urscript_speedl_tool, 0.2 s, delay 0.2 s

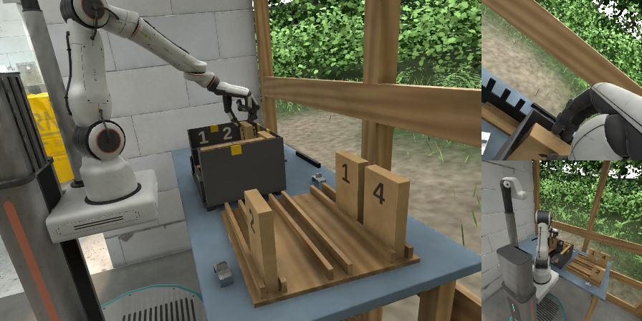R -13 250 1248, 17 98 4, 95 -18 26, 33, tips 21 39 177, 34 92 177, 9 93 178, -14 59 81, -31 59 73. Base. Camera 475, -4 32 95, 99 11 0

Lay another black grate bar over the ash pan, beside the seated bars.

speedl(in_tool([-0.015, 0.138, -0.059, 0.00, 0.00, 0.00]), a=5)
rq_move(204)
set_thumb([-0.001, 0.019, 0.000])
set_index([0.000, -0.017, 0.001])
set_middle([0.000, -0.027, 0.000])
set_ring([0.000, 0.012, 0.033])
set_little([0.000, -0.002, 0.020])
set_base([0.000, 0.000, 0.00])
